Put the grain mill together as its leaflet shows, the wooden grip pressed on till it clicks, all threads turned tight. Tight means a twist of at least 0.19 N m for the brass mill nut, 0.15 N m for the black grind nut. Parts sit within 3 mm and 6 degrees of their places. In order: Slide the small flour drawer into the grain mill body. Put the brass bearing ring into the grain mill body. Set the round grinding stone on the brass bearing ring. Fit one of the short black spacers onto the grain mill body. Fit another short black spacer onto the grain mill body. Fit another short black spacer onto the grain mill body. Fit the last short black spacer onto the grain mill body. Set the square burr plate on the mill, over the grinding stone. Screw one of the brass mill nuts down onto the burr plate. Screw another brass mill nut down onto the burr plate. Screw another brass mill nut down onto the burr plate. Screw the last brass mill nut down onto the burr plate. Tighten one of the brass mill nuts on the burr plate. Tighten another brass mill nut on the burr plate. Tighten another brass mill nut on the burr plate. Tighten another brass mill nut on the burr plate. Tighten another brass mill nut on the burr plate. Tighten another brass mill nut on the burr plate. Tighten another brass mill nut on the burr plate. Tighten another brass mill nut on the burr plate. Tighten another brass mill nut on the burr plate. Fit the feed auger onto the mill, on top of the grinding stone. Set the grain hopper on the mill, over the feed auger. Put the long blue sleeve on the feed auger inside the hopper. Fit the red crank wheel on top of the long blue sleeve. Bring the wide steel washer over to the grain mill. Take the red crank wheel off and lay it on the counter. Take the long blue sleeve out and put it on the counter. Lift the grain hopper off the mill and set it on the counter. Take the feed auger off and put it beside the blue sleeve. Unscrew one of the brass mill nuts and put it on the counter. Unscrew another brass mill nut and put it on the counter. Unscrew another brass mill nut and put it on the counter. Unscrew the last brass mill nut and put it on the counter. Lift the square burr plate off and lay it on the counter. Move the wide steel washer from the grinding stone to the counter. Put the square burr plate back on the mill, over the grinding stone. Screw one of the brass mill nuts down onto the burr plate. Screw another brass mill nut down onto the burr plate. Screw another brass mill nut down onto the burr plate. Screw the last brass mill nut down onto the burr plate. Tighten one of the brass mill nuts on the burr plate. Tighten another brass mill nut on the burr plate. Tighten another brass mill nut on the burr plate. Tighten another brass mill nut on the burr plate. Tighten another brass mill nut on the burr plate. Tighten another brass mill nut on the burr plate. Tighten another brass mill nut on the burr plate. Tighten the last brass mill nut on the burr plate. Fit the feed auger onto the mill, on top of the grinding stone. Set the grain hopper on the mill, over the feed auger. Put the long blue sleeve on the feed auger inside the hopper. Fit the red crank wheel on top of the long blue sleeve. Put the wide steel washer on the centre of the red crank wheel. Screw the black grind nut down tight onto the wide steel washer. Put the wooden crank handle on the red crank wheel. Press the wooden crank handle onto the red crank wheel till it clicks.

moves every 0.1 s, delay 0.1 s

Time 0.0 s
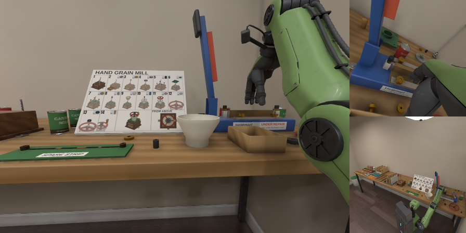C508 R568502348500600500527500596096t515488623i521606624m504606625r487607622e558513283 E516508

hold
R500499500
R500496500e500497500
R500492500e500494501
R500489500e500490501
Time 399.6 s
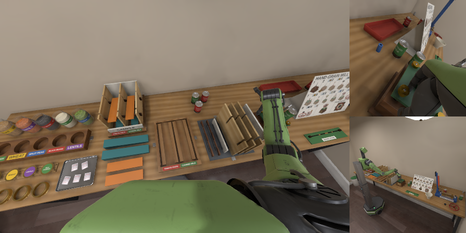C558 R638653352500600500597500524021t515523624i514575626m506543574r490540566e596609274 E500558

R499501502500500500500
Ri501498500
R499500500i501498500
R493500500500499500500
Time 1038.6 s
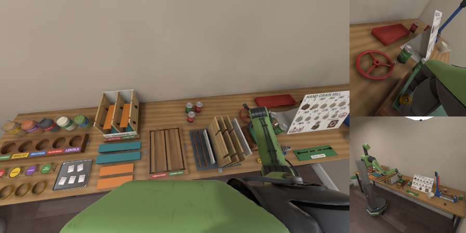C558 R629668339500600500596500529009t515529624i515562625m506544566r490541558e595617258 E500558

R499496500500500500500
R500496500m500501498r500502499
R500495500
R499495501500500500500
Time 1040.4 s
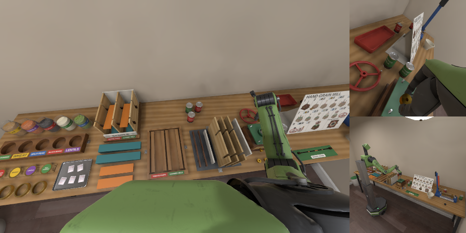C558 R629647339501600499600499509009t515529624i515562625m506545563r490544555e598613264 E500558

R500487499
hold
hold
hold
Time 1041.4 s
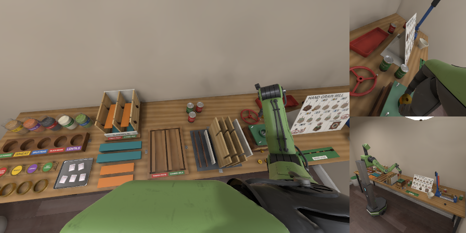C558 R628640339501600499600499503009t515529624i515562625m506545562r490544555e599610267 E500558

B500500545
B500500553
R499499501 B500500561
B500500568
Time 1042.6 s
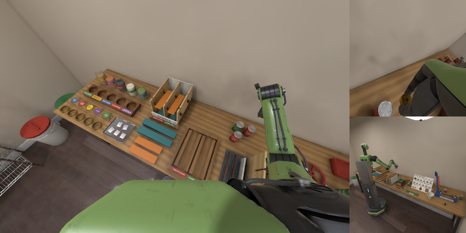C558 R628640340500600499600500503009t515529624i515562625m506545562r490544555e599610267 E500558

B500500575
B500500570
B500500563
B500500556
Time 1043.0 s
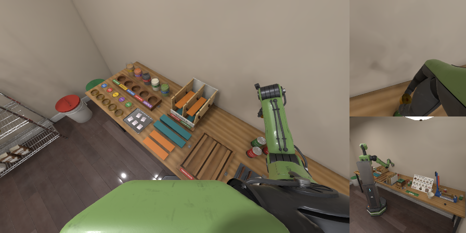C558 R628640340500600499600500503009t515529624i515562625m506545562r490544555e599610267 E500558

B500500548
B500500539
R501500499 B500500529
B500500520
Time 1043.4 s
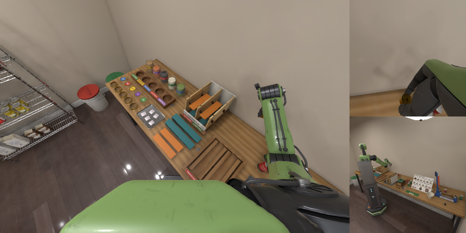C558 R628640340500600499600500503009t515529624i515562625m506545562r490544555e599610267 E500558

B500500510
B497500499
B489500488
B478501477
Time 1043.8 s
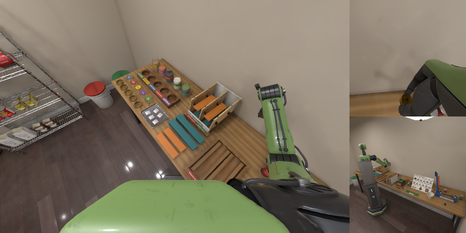C558 R629640339501600499600500503009t515529624i515562625m506545562r490544555e599610266 E500558

R501498496 B466501466
B457502458
R500498495501500500500t501511497i502488496 B449502450
B442503443
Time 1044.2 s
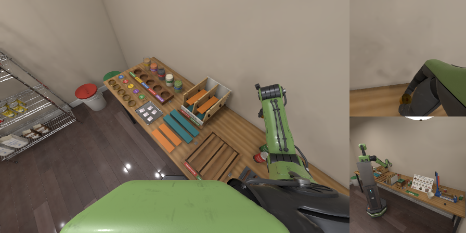C558 R629640339501600498600499503009t515529624i515562625m506545562r490544555e599610266 E500558

R499499499 B436504438
R500498498500501500500 B433504434
R500498497 B431504432
B430505432
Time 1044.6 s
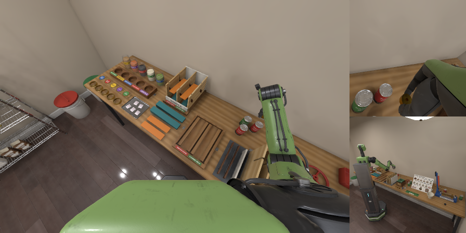C558 R629640339501600499600499502009t515529624i516562625m506545562r490544555e600610260 E500558

B431505432
B434504437
B439504442
B446503447
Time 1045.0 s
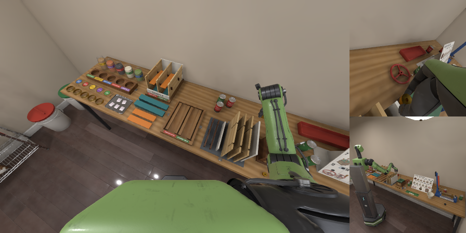C558 R629640339500600499600500502009t515529624i516562625m506545562r490544555e598610268 E500558

B453503454
B462502464
R499500502 B472501473
R498500503 B482501484
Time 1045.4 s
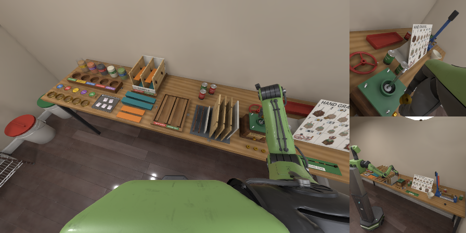C558 R629640340500600499600500502009t515529624i516562625m506545562r490544555e599610266 E500558

R498501504499499500500
hold
hold
hold
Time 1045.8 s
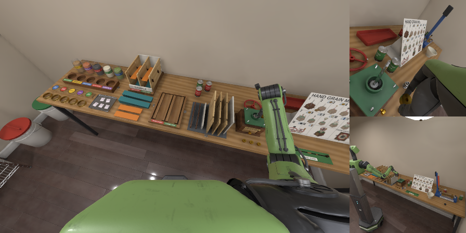C558 R629640340500600499600500503009t515529624i516562625m506545562r490544555e599610268 E500558

hold
hold
hold
hold
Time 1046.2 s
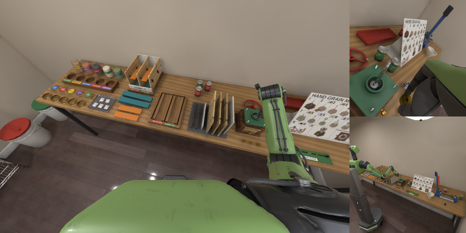C558 R629640339500600498600500503009t515529624i516562625m506545562r490544555e599610267 E500558

hold
R498514500499494500500 B500500500
R495529498499488500500
R491540496499485500500
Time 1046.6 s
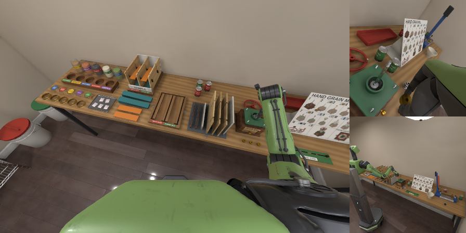C558 R628642339501600498600499506009t515529624i516562625m506545562r490544555e599611266 E500558

R489544495500483500500
R487546493501482500500
R485546491501482500500
R483545487501482501500
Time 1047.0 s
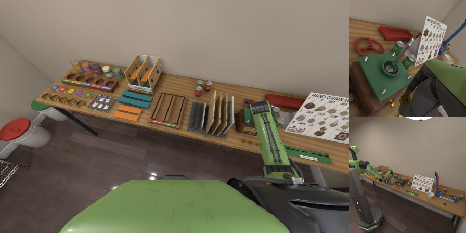C558 R625660337502600497596499529009t515529624i516562625m506545562r490544555e596617256 E500558

R481544484501482501500
R481542482501483501500
R482539482501484501500
R487534487501486501500
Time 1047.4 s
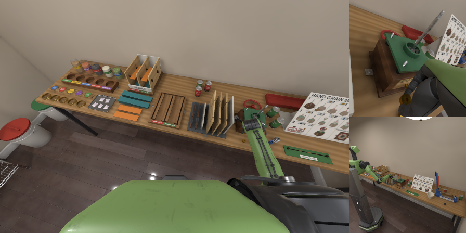C558 R617679331501600499585500553009t515529624i516562625m506545562r490544555e593622244 E500558

R493528493501490501500
R497517498500495500500
R499506500500498500500
hold
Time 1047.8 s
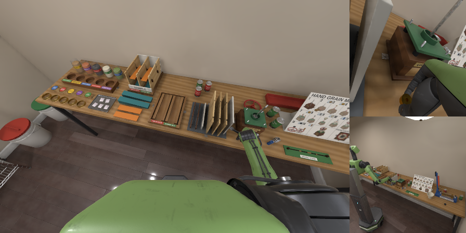C558 R614690327500600499576500565009t515529624i516562625m506545562r490544555e590624239 E500558

hold
R500507500500498500500
R500516500500496500500
R499519501500495500500
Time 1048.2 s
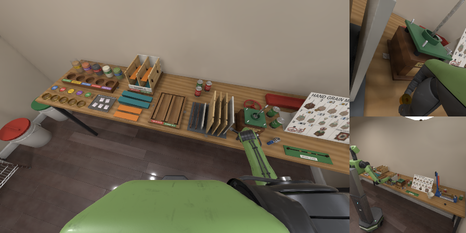C558 R614693327500600500574500567009t515529624i516562625m506545562r490544555e589624240 E500558

R499516501500496500500
R500509500
R500503500500499500500
hold
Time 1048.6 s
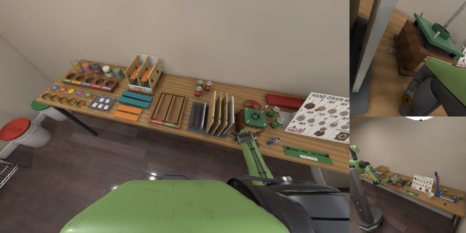C558 R614698327500600499571500570009t515529624i516562625m506545562r490544555e587625240 E500558

hold
R500500500
hold
Rt501506499i501494499
R500499500t500499500i500499500
R500498500t500499500i500502500
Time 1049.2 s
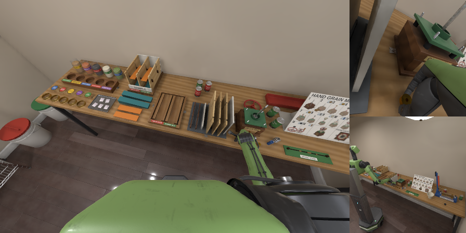C558 R614698327500600499571500571010t515528624i516562625m506545562r490544555e587625240 E500558

R500497500500501500500t500498500i500503500
R500494500500502500500t500497500i500504500
R500488500500503500500t500493500i500508500m500500502r500499502
R500482500500505500500t500494500i500508500m500499506r500497506
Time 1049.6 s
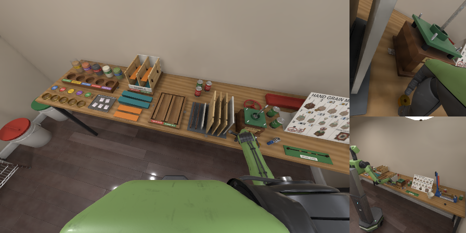C558 R614695327500600499573500569017t515524624i516567626m506545563r490543556e588624240 E500558

R500477500500507500500r500497507
R500481500500506500500t500499500i499502500m500500506r500498507
R500490500m500500506
Rm500500505r500500503
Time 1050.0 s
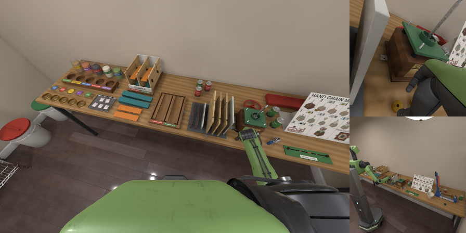C558 R614688327500600500578500563023t515520624i515573625m506544570r490540563e590623239 E500558

Rm500500502
Rm500500502
Rm500500501r500500501
hold
R499500501
hold
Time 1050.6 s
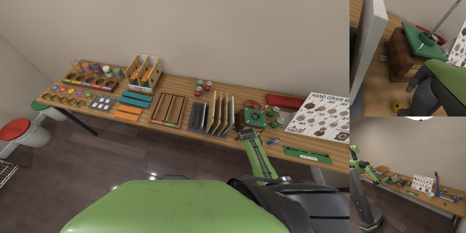C558 R614688327500600499578500563023t515520624i515573625m506543574r490540566e590623239 E500558

hold
hold
R493488499504502501500t500492500i500508500
R486476497509504503500t500484500i500517500
R480467494512506505500t500483500i500517500
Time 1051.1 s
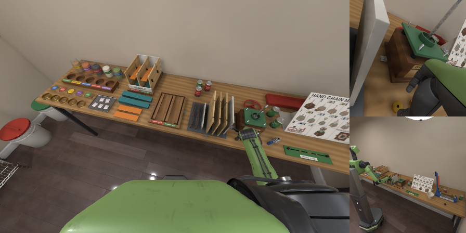C558 R613686327499600501578500562025t515519624i515575626m506543574r490540566e591623238 E500558

R475464492512506506500
R471463491512505507500
R469464490511505508500
R468466489510504508500
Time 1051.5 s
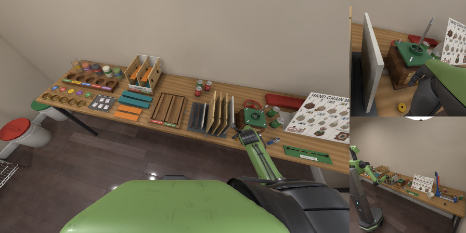C558 R603671325492598519583496555050t515502625i515591626m506543574r490540566e596619228 E500558

R469468487510503509500
R471472486508503508500
R476477488506502507500
R485487493504501505500
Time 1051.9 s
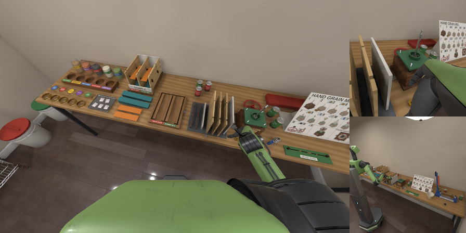C558 R590657320482593533586499550051t515502624i515591626m506543574r490540566e600614220 E500558

R494496498
R498500500
hold
hold
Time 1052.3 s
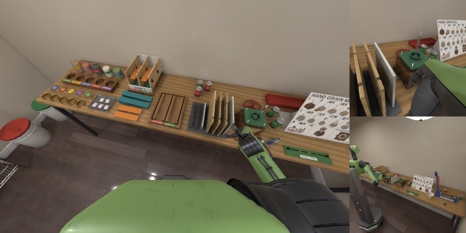C558 R586654319478591537587501549051t515502624i515591626m506543574r490540566e601613218 E500558

B500500495
B500500486
B500500474
R501500499 B500500464
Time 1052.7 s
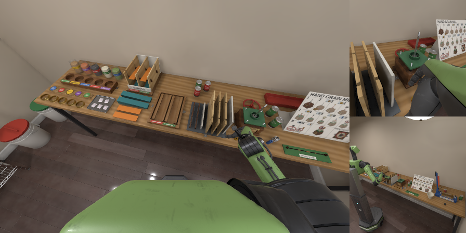C558 R586654319478591536587501550051t515502624i515591626m506543574r490540566e601613218 E500558

B500500455
B500500446
B500500438
B500500431
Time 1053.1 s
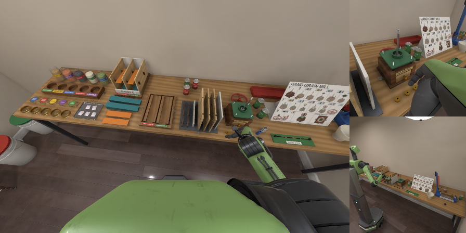C558 R586654318478591537587501550051t515502624i515591626m506543574r490540566e601613218 E500558

R501500499 B500500426
B500500422
B500500419
B500500418
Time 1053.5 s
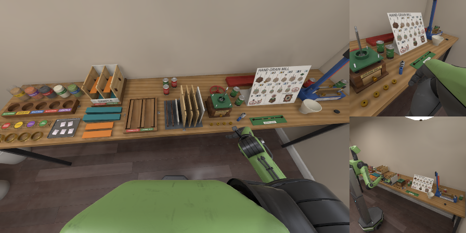C558 R587654318478591537587501550051t515502624i515591626m506543574r490540566e601612215 E500558

B500500417
B501500418
B501500421
B500500425
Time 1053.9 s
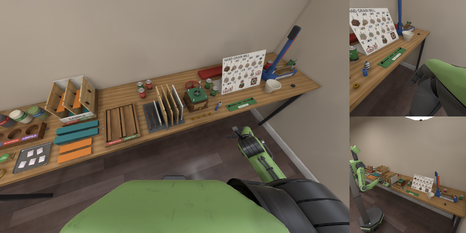C558 R587654318478591537587501550051t515502624i515591626m506543574r490540566e601612218 E500558

B500500430
B500500436
B500500444
B500500453
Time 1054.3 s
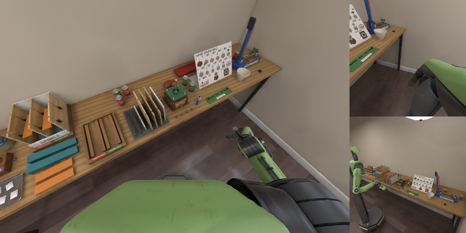C558 R587654318478590537587501550051t515502624i515591626m506543574r490540566e601612218 E500558

R499499501 B500500463
B500500472
R499500502 B500500482
hold
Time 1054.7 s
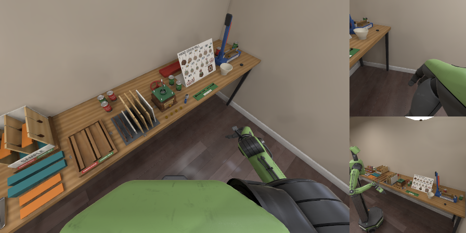C558 R586654318478591537587501550051t515502624i515591626m506543574r490540566e601612218 E500558

R499500501 B506500506
B516500520
B527501534
R499502506 B538502547
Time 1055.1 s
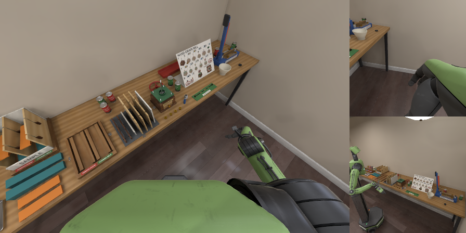C558 R586653319478590537587501550051t515502624i515591626m506543574r490540566e601613224 E500558

B547503557
R498501504 B555503564
B559504570
B562504575
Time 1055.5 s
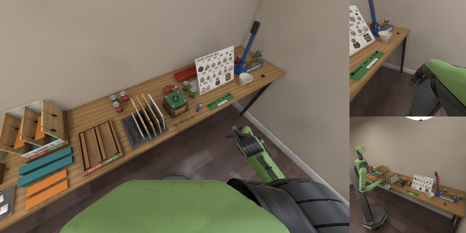C558 R586654319478591537587501550051t515502624i515591626m506543574r490540566e600613219 E500558

B563505577
B562504575
B559504570
B553503563
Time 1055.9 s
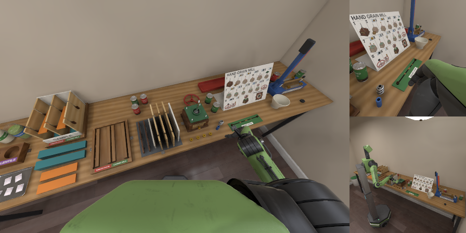C558 R586654319478591536587501550051t515502624i515591626m506543574r490540566e600614218 E500558

B546503555
B536502544
B526501531
B514501516
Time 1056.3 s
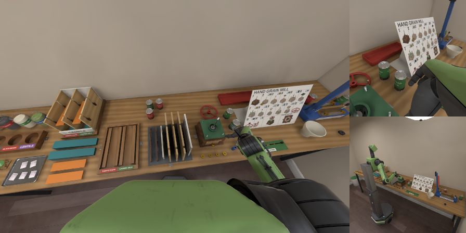C558 R586654319478591536587501550051t515502624i515591626m506543574r490540566e600614217 E500558

R501498495
hold
hold
hold
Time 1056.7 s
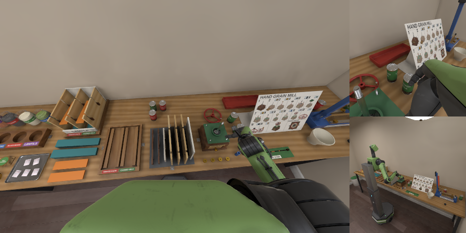C558 R586654319478591537587501550051t515502624i515591626m506543574r490540566e600613219 E500558

R500501503
hold
hold
hold
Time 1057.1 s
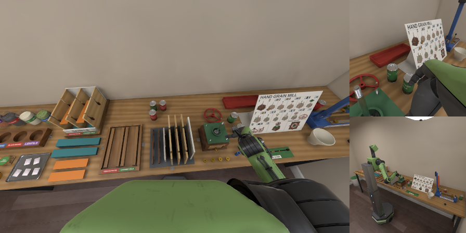C558 R586654318478591536587501550051t515502624i515591626m506543574r490540566e601613218 E500558

R489503505500496500500 B500500500
R477506512499491500500
R470507517499489499500
R469505517499488499500
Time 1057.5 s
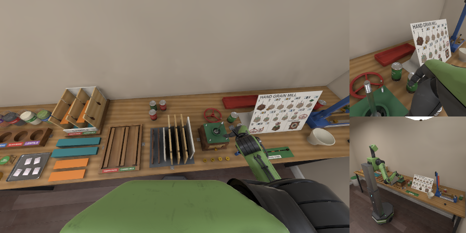C558 R582655321476591535584501555051t515502624i515591626m506543574r490540566e595618220 E500558

R473503514500490499500
R480502510500492499500
R489501506
hold
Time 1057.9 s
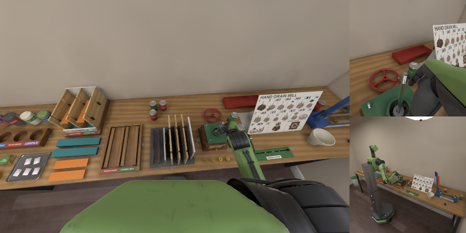C558 R570657327473592530574500567051t515502624i515591626m506543574r490540566e581627224 E500558

hold
hold
hold
hold
R499500499
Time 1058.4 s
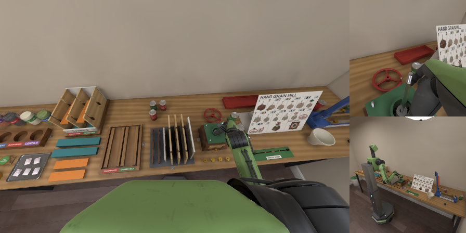C558 R570657327473591530574500567051t515502624i515591626m506543574r490540566e580627224 E500558

hold
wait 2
R500515500501498500500
R500529501501496500500
R500532501500496500500
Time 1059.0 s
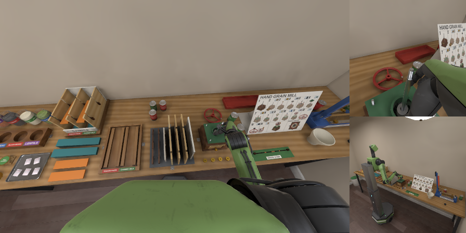C558 R570661327472591530573500569051t515502624i515591626m506543574r490540566e580627223 E500558

R500524501
R501513500500499500500
hold
R500500500
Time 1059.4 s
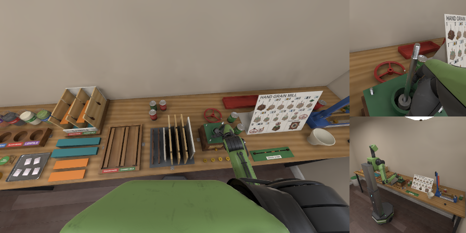C558 R570669327471591529571500571051t515502624i515591626m506543574r490540566e577628222 E500558

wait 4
R500500501
hold
hold
hold
Rt500504500i500496500
hold
Rt500504500i500496500
Rt500504500i500496500
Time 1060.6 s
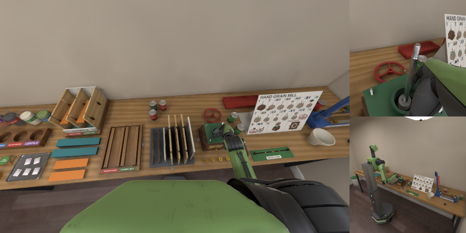C558 R570669328471591529571500571046t515505624i515588626m506543574r490540566e577628222 E500558

Rt500504500i500496500
Rt500504500i500496500
Rt500504500i500496500
Rt500504500i500496500
Rt500504500i500495500
Rt500503500i500501500
Ri500497500
Rt501511499i501488499m500500498r500500498
Rt501519497i502479497m500500497r500500497
Rt501521497i502478496m500500497
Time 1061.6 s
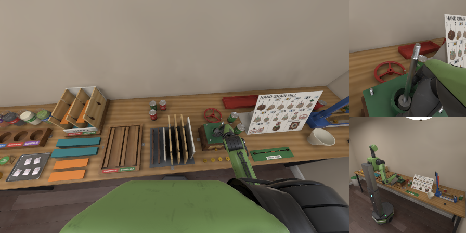C558 R570669328471591529571500571034t515513624i515581626m506543573r490540565e577628222 E500558

Rt501522496i502476495m500500497r500500497
Rm500500497r500500497
Rt501523496i503477496m500500497
Rm500500497r500500497
hold
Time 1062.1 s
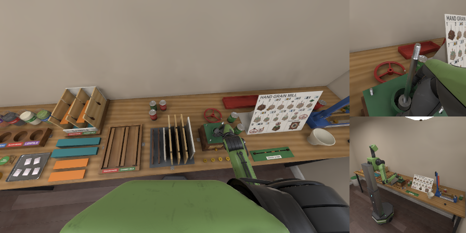C558 R570669328471591529571500571033t515514624i515580625m506544567r490540560e577628222 E500558

Rm500500497r500501497
hold
R499498500
Rm500501498r500501498
R499496500
R499495499
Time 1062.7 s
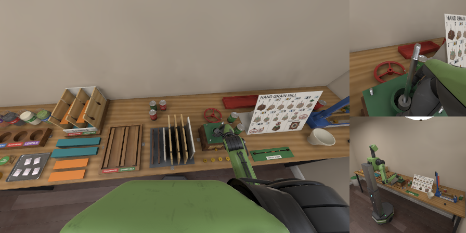C558 R570669327471591529571500571033t515514624i515580625m506544564r490542557e577628222 E500558

R499494499
R499494499
R499494499
R499493499
